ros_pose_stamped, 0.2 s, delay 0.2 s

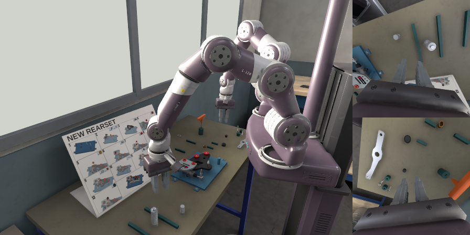R 261 -346 107, 1 1 -100, 97 24 1, 21. L 433 276 101, 0 0 -100, 73 68 0, 27. Base. Camera 228 864 623, 23 -89 -39, -97 -25 0
right_pose: {position: {x: 0.2609, y: -0.3464, z: 0.1068}, orientation: {x: 0.615, y: 0.788, z: 0.008, w: 0.000}}
right_gripper: {position: 0.0206}
left_pose: {position: {x: 0.4326, y: 0.2760, z: 0.1010}, orientation: {x: 0.398, y: 0.917, z: -0.002, w: 0.000}}
left_gripper: {position: 0.0266}
base: {forward: 0.0000, left: 0.0000, turn_left: 0.000}

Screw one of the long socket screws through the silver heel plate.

right_pose: {position: {x: 0.1700, y: -0.3903, z: 0.0949}, orientation: {x: 0.582, y: 0.813, z: 0.000, w: -0.002}}
left_pose: {position: {x: 0.4324, y: 0.2761, z: 0.1011}, orientation: {x: 0.398, y: 0.917, z: -0.002, w: 0.000}}
